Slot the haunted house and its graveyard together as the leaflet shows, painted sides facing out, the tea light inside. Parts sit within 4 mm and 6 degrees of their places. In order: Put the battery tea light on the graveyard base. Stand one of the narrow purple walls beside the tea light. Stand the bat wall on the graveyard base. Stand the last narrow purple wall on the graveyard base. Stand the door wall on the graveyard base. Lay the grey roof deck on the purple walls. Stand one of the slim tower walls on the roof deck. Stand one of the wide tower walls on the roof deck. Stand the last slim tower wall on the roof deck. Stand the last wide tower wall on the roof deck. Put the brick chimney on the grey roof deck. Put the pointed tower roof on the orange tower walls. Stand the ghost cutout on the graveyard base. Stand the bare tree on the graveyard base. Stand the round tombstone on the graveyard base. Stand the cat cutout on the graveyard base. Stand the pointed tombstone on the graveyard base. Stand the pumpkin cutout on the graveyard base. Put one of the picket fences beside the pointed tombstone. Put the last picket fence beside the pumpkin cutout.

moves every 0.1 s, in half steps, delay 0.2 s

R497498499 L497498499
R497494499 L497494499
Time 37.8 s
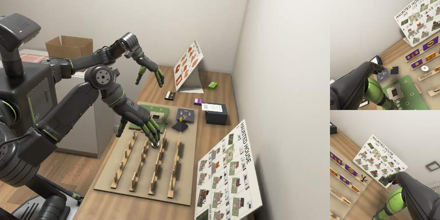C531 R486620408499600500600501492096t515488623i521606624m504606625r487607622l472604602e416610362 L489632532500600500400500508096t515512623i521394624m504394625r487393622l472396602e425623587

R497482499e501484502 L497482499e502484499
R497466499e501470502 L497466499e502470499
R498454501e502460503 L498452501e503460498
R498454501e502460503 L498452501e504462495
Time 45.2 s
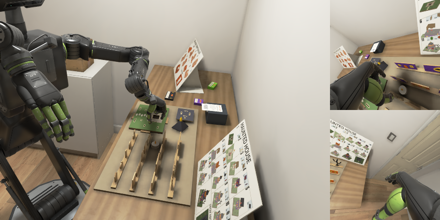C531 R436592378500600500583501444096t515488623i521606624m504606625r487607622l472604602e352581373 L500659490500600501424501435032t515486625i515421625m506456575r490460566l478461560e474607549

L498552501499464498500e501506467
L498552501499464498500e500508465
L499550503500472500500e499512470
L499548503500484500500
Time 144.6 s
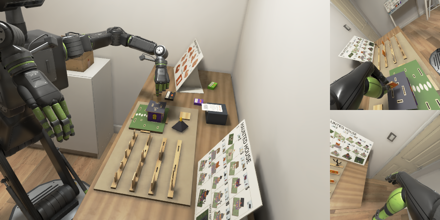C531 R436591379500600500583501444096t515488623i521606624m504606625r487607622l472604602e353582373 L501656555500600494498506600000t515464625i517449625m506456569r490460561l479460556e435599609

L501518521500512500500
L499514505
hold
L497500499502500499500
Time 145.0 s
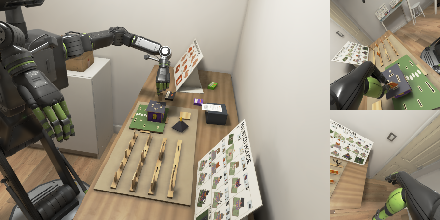C531 R436592378499600500583501444096t515488623i521606624m504606625r487607622l472604602e353582373 L502660561499600494508506599000t515464625i517449625m506456569r490460561l479460556e438598608

hold
hold
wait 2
L495496496
hold
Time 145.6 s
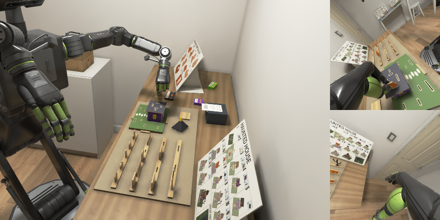C531 R436592378500600500583501444096t515488623i521606624m504606625r487607622l472604602e353582373 L502661561499600495508505600000t515464625i517449625m506456569r490460561l479460556e438598608

hold
hold
L499500494511500498500
L497504488518500499500
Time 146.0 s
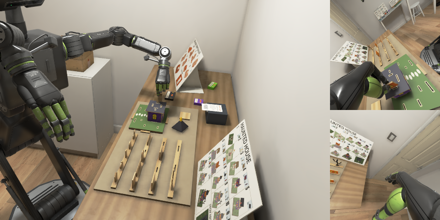C531 R436592378500600500583501444096t515488623i521606624m504606625r487607622l472604602e353582373 L501661561499600495508505600000t515464625i517449625m506456569r490460561l479460556e438598608

L496504489513500499500
L496502498
L497502499
L498502501
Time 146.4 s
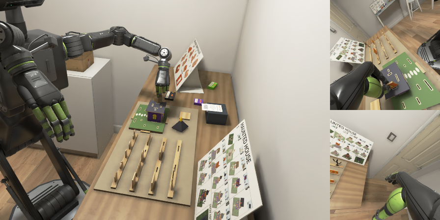C531 R436592378499600500583501444096t515488623i521606624m504606625r487607622l472604602e353582373 L501662559500600504508496600000t515464625i517449625m506456569r490460561l479460556e439598607

L497502499
L496504500
L496504500
hold
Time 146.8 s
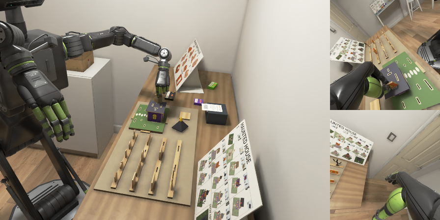C531 R436592378500600500583501444096t515488623i521606624m504606625r487607622l472604602e353582373 L501663559500600503508497600000t515464625i517450625m506456569r490460561l479460556e439598607

hold
L497498499
L497496499
L497490499
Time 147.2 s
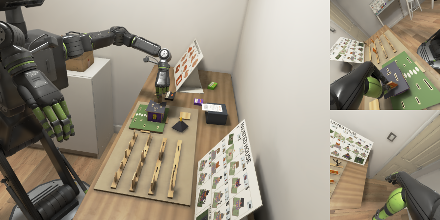C531 R436592378499600500583501444096t515488623i521606624m504606625r487607622l472604602e353582373 L501663559500600504508497600000t515464625i517450625m506456569r490460561l479460556e439598607

L497486499
L497488499
hold
hold
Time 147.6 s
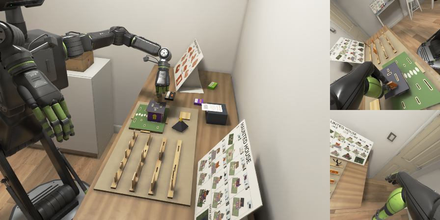C531 R436592378500600500583501444096t515488623i521606624m504606625r487607622l472604602e353582373 L501662559500600504508496600000t515464625i517450625m506456569r490460561l479460556e438598607

hold
L497498499498498501500
L497500499496496500500
L497502499
L497502499
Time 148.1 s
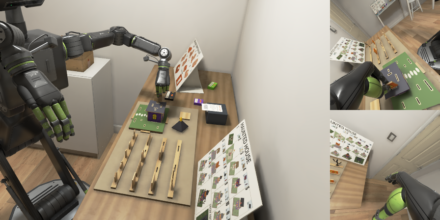C531 R436592378500600500583501444096t515488623i521606624m504606625r487607622l472604602e353582373 L501662559500600502507498600000t515464625i517450625m506456569r490460561l479460556e438598607

L497502499
L497502499
L497502499
L497504499
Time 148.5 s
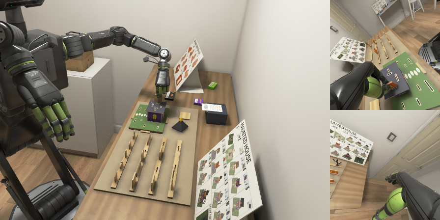C531 R436592378500600500583501444096t515488623i521606624m504606625r487607622l472604602e353582373 L501663559500600502507499600000t515464625i517450625m506456569r490460561l479460556e438598607

hold
hold
hold
L497500499
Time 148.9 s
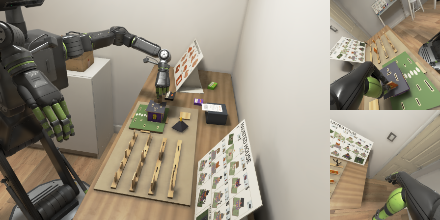C531 R436592378500600500583501444096t515488623i521606624m504606625r487607622l472604602e353582373 L501664559500600502507498600000t515464625i517450625m506456569r490460561l479460556e439598607

L497502499
L497504499
hold
hold
Lt501495499i500501500m500500499r500499499l500500499
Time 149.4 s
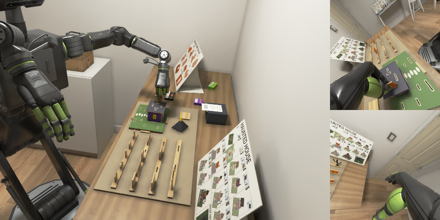C531 R436592378500600500583501444096t515488623i521606624m504606625r487607622l472604602e353582373 L501665559500600501507499600000t515464625i517450625m506456569r490460561l479460556e439598607

Lt500498499i500500501r500500499l500500499
Lt500501500i500499500m500500501r500501500l500500501
Lt500504500i500497501m500500501r500500501l500500501
Lt500505500i499495501
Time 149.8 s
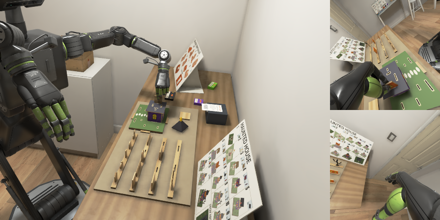C531 R436592378500600500583501444096t515488623i521606624m504606625r487607622l472604602e353582373 L501665559500600502507498600000t515466625i517450625m506456569r490460561l479460555e439598607

L497498499t501510499i498483500m500500502r500500502l500500501
Lt500506499i498487499m500500503l500500502
Lt500500499i499492499m500500504r500500502
Lt500496500m500500502r500500502
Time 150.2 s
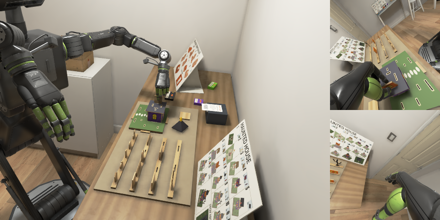C531 R436592378499600500583501444096t515488623i521606624m504606625r487607622l472604602e353582373 L501665559500600502507498600011t515473624i515439626m506456571r490460563l478460557e439598607

Li500501500m500500502r500500502l500500501
Lm500500501r500500502
Lt500499500
Ll501501501
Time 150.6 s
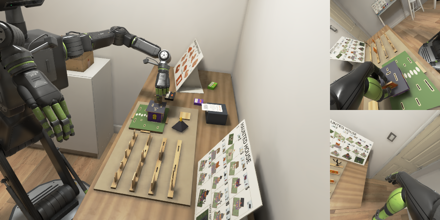C531 R436592378500600500583501444096t515488623i521606624m504606625r487607622l472604602e353582373 L501665559500600502507499600007t515469624i515437625m506456574r490460566l479461559e439598607

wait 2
L497480499
L497462499500498500500
L499444494500490500500
L499434482501482502500
L499430459499474503500
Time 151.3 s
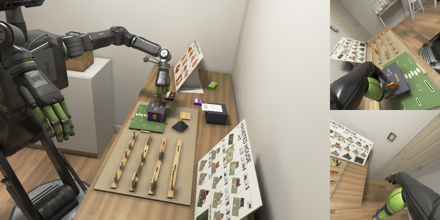C531 R436592378499600500583501444096t515488623i521606624m504606625r487607622l472604602e353582373 L501660559499600501505499600007t515469624i515437625m506456574r490460566l479461559e437598608

L502434433499466503500
L505446415499464503500
L507460405499464503500
L505474402498464501500
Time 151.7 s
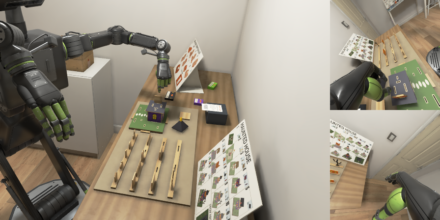C531 R436591378500600500583501444096t515488623i521606624m504606625r487607622l472604602e353582373 L502645546497600501480498598007t515469624i515437625m506456574r490460566l479461559e438597608

L502482398498462501500
L504486397497462502500
L504492397497462502500
L502496398498462501500
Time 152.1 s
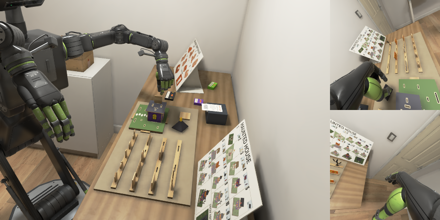C531 R436592378499600500583501444096t515488623i521606624m504606625r487607622l472604602e353582373 L504641527496600500457498590007t515469624i515437625m506456574r490460566l479461559e446594602

L502500398498464501500e556474441
L504506397497464502500e558470433
L506512401496462500500
L502526406497462499500
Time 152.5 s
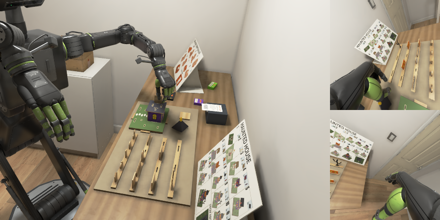C531 R436592378499600500583501444096t515488623i521606624m504606625r487607622l472604602e353582373 L505642505495600497435498576007t515469624i515437625m506456574r490460566l479461559e457589590

L501536408498462501500
L503550415497462502500
L503562426496462500500
L500576442497462499500e533522411
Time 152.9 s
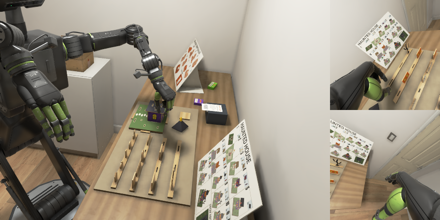C531 R436592378500600500583501444096t515488623i521606624m504606625r487607622l472604602e353582373 L507650482495600494415499552007t515469624i515437625m506456574r490460566l479461559e468587572

L499584456497464499500
L500582472497466499500
L499576487497470499500
L498564497497478499500
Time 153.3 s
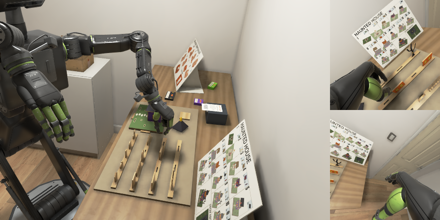C531 R436592378500600500583501444096t515488623i521606624m504606625r487607622l472604602e353582373 L507665472497600491405499531007t515469624i515437625m506456574r490460566l479461559e474594556

L497552499499486498500
L498538501500492500500e501518483
L498528501e501512486
L499512503e500504493
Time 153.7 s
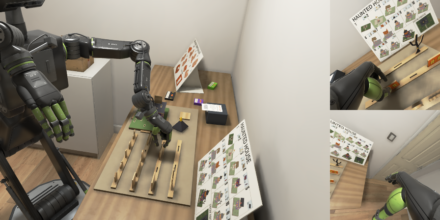C531 R436592378500600500583501444096t515488623i521606624m504606625r487607622l472604602e353582373 L507679471498599490401500516007t515469624i515437625m506456574r490460566l479461559e474601550

hold
L498498501
hold
hold
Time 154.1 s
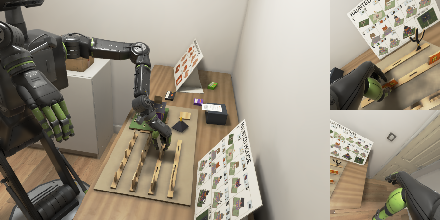C531 R436592378500600501583501444096t515488623i521606624m504606625r487607622l472604602e352582373 L507682471498599490401500516007t515469624i515437625m506456574r490460566l479461559e474601550

hold
L499498503
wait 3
Lt500495500i500504500
hold
Lt500495500i501504500
Lt500495500i501505500
Lt500496500
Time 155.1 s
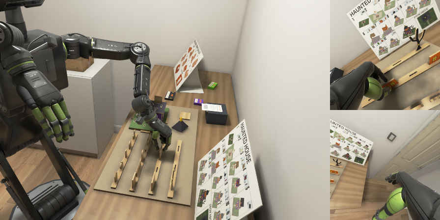C531 R436592378500600501583501444096t515488623i521606624m504606625r487607622l472604602e352582373 L507682471498599490401500516002t515465624i516440625m506456574r490460566l479461559e474601550

Lt500495500i500504500
Lt500495500i500505500
Lt500499499i500502499
Lt500496498i501505498m500500498r500500499l500500499
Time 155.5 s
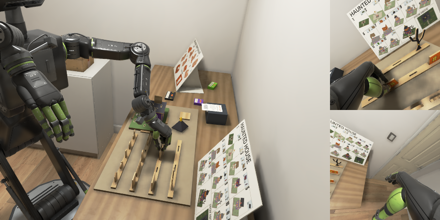C531 R436592378500600501583501444096t515488623i521606624m504606625r487607622l472604602e352582373 L507682471498599490401500516000t515461625i516444626m506456574r490460566l479461559e474601550

Lm500500497r500500497l500500498
Lt500493499i501506499l500500497
Lm500500497r500500497
L498488501
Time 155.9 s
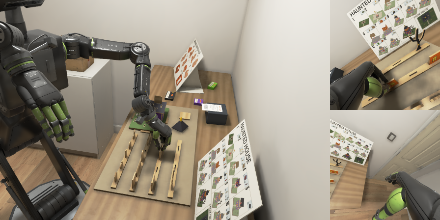C531 R436592378500600501583501444096t515488623i521606624m504606625r487607622l472604602e352582373 L507682471498599490401500516000t515461624i516445625m506456572r491460564l479461558e474601550

L498472501500502500500
L499460503499510498500m500500498r499499499l500499499
L499458503499522498500
L499458503500530500500
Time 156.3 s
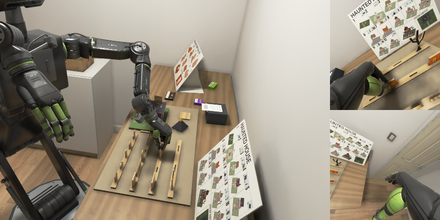C531 R436592378500600501583501444096t515488623i521606624m504606625r487607622l472604602e352582373 L507678471498599490402500517000t515460625i516445626m506456570r491460562l479461556e474599552

L499456505500534500500
L500454507500538500500
Re503502501 L499454510500538500500e492470533
L499454514497538499500e491472531
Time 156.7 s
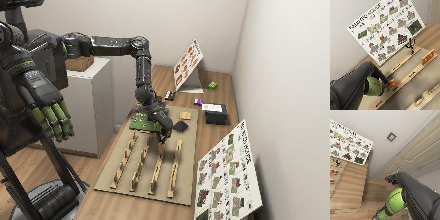C531 R436592378500600501583501444096t515488623i521606624m504606625r487607622l472604602e352582373 L507669472496599490408500539000t515460625i516445626m506456568r490459561l478460555e473594559

L499456517497538499500
L500456519500538500500
L499460522500538500500
L499462526499538498500
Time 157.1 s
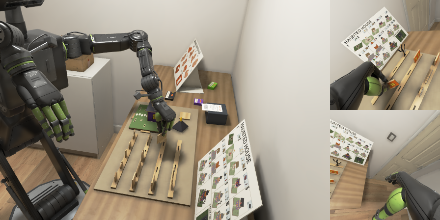C531 R436591378500600501583501444096t515488623i521606624m504606625r487607622l472604602e352582373 L507660475494599491423501564000t515460625i516445626m506456568r490459561l478460555e471589566

L500462531499538498500
L498466532500538500500
L499468533500538500500
L498472536500538500500
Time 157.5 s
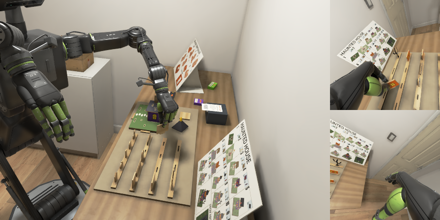C531 R436592378500600501583501444096t515488623i521606624m504606625r487607622l472604602e352582373 L507652480492599493444502583000t515460625i516445626m506456568r490459561l478460555e468588573

L497476539500538500500t502495498i501506498
L497480541500540500500
L498482543500540500500
L497484541500538500500
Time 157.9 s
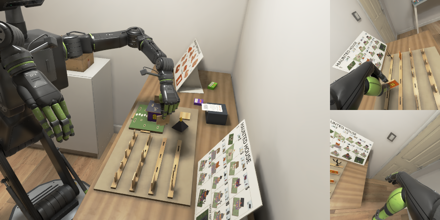C531 R436592378500600501583501444096t515488623i521606624m504606625r487607622l472604602e352582373 L508647488490599495469502595000t515460625i516445626m506456568r490459561l478460555e466590578

L498486540500538500500
L498488543500538500500
L498490543500538500500
L498492543500538500500e504494491
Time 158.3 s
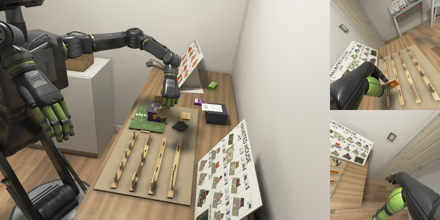C531 R436592378500600500583501444096t515488623i521606624m504606625r487607622l472604602e352582373 L508644499489599498501502600000t515461625i516446626m506456568r490459561l478460555e465592579

L498494543500538500500e504496491
L498494543500538500500e508502486
L496498544500538500500e508502486
L498496543500538500500
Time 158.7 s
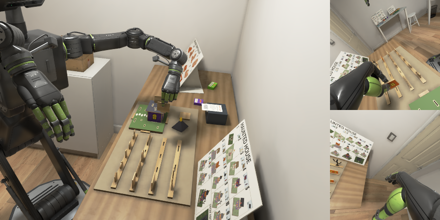C531 R436592378500600500583501444096t515488623i521606624m504606625r487607622l472604602e353582373 L508643507489599500526503597000t515461625i516446626m506456568r490459561l478460555e466592578

L499498545500538500500
L498498543500538500500
L496500544500538500500
L496498544500536500500
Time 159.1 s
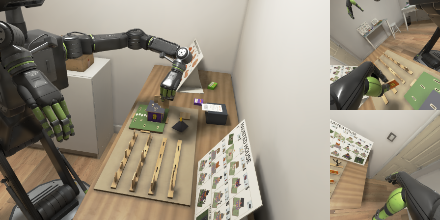C531 R436592378500600500583501444096t515488623i521606624m504606625r487607622l472604602e353582373 L508643518490599503555504583000t515461625i516446626m506456568r490459561l478460555e467592575

L496498544503536501500
L498500543503538501500
L497500541500538500500
L495500543500538500500
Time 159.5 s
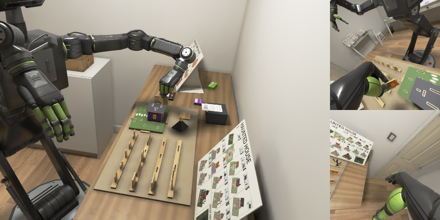C531 R436592378500600500583501444096t515488623i521606624m504606625r487607622l472604602e353582373 L508643527490599505574503568000t515461625i516446626m506456568r490459561l478460555e468593573

L496502544502538499500
L496504544502538499500e506492487
L496504544501538502500e503482486
Re500496500 L496502544501538502500e502474487
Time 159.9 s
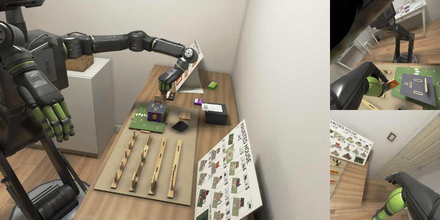C531 R436592378500600500583501444096t515488623i521606624m504606625r487607622l472604602e353582373 L508644538493599508591503541000t515461625i516446626m506456568r490459561l478460555e469592571

L497504541500538500500e500476493
L497510541500538500500e500478493
L497516541502538499500e501490497
L496518533502534499500e500500500
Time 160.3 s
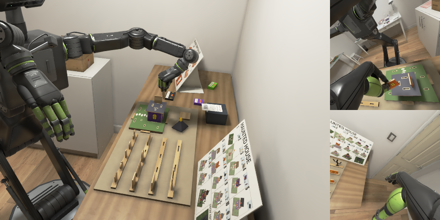C531 R436591378500600500583501444096t515488623i521606624m504606625r487607622l472604602e352581373 L508646547494599509599504513000t515461625i516446626m506456568r490459561l478460555e469587570

L496526521500528500500e502506496
L497536511500518500500e504508491
L498544504e506514487
L497544499e504522491
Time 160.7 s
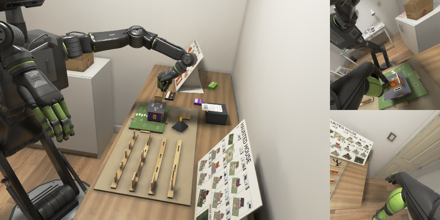C531 R436591378500600500583501444096t515488623i521606624m504606625r487607622l472604602e352581373 L508651552497599510600504494000t515461625i516446626m506456568r490459561l478460555e469588570

L497536499e504518491
L496522500
hold
hold
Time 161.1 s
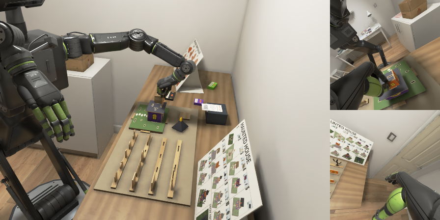C531 R436592378500600500583501444096t515488623i521606624m504606625r487607622l472604602e352581373 L508660553497599511600504492000t515461625i516446626m506456568r490459561l478460555e470591569

hold
hold
hold
L496496498
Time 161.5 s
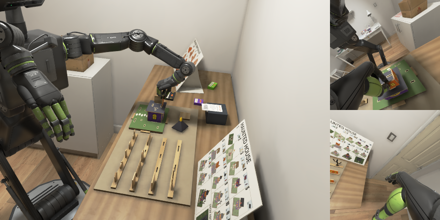C531 R436592378500600500583501444096t515488623i521606624m504606625r487607622l472604602e352581373 L508661553497599511600504492000t515461625i516446626m506456568r490459561l478460555e470591569

hold
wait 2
L491500501499502503500
L489502502500504504500
L491502501
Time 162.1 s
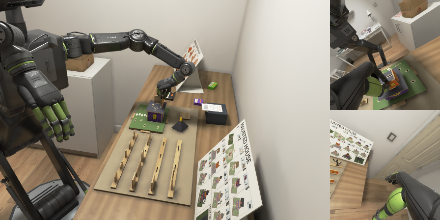C531 R436592378500600500583501444096t515488623i521606624m504606625r487607622l472604602e352581373 L507661552496599511600505492000t515461625i516446626m506456568r490459561l478460555e470591569

L496502500
L496502500
L496502500
L497504499
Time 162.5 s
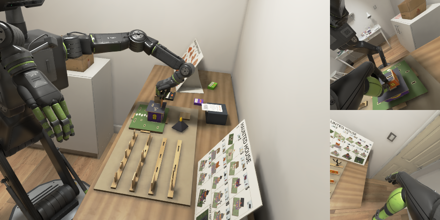C531 R436592378500600500583501444096t515488623i521606624m504606625r487607622l472604602e352581373 L506662553495599511599506491000t515461625i516446626m506456568r490459561l478460555e470592569

L497504499
L497502499
hold
hold
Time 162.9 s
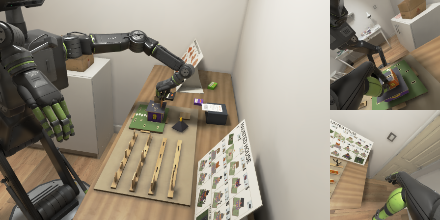C531 R436592378500600500583501444096t515488623i521606624m504606625r487607622l472604602e352581373 L506663553495599511599506491000t515461625i516446626m506456568r490459561l478460555e470592569

hold
L497498499
L497502499
hold
L497500499
L497500499
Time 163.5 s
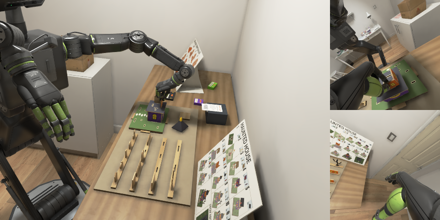C531 R436592378500600500583501444096t515488623i521606624m504606625r487607622l472604602e352581373 L506664553495599511599506491000t515461625i516446626m506456568r490459561l478460555e470593569

hold
Lt500495499i501506498r500500499
hold
Lt500496499i501505499
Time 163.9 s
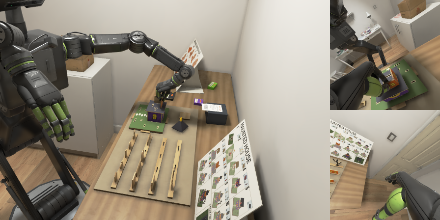C531 R436592378500600500583501444096t515488623i521606624m504606625r487607622l472604602e352581373 L506664553495599511599506491000t515461625i516446626m506456568r490459561l478460555e470593568

Lt500498499i500501499r500500501
Lt501501500i500499500
Lt500503500i499497500
Lt500505500i499495500
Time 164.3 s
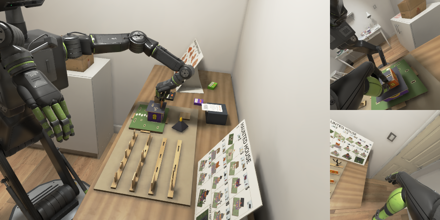C531 R436592378500600500583501444096t515488623i521606624m504606625r487607622l472604602e352581373 L506664553495599511599506491000t515461625i516445626m506456568r490459561l478460555e470593568

Lt500509499i499491499m500500502r500500502l500500502
Lt500506499i499494499l500501503
Lm500499503r500500502
Lm500500502r500500502l501501502
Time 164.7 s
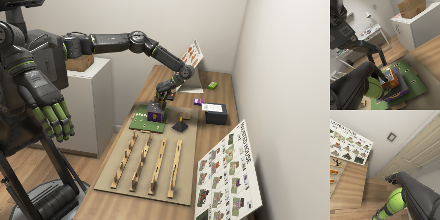C531 R436592378500600500583501444096t515488623i521606624m504606625r487607622l472604602e352581373 L506664553495599511599506491006t515469624i516438625m506456570r490459563l478460557e470593568

Lm500500502r500500502
Lm500500502r500500502l501500501
Lm500500502l500500501
hold
L496494500m500500501
L496480500500498500500m500500501
L496464498500496500500
